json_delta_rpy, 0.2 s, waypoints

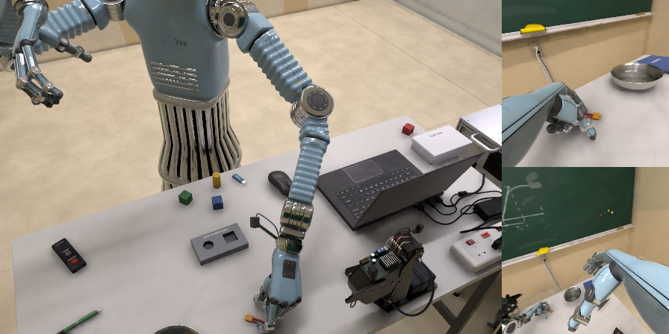R 511 13 519, -18 71 -68, 98 17 -7, 108, tips 16 23 126, 25 155 127, 7 155 127, -11 156 122, -28 156 103. L 600 445 19, 10 -45 -89, -91 -41 10, 21, tips 17 -58 128, 16 -122 127, 7 -69 82, -9 -63 71, -20 -60 62. Camera 1076 597 940, -69 -25 -68, -34 94 0

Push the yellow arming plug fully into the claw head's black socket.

{"right": {"position": {"x": 0.1, "y": 0.2, "z": -0.1}}, "left": {"position": {"x": -12.0, "y": 1.2, "z": -0.4}, "rotation": {"roll": -0.1, "pitch": 0.3, "yaw": -0.1}, "thumb": {"thumb_x": -0.9, "thumb_y": 0.3, "thumb_z": 0.0}, "index": {"index_x": 0.0, "index_y": 1.0, "index_z": 1.0}, "middle": {"middle_x": 0.7, "middle_y": 0.3, "middle_z": 0.2}, "ring": {"ring_x": -0.1, "ring_y": -0.1, "ring_z": -0.3}, "little": {"little_x": 0.8, "little_y": -0.1, "little_z": 0.3}}}
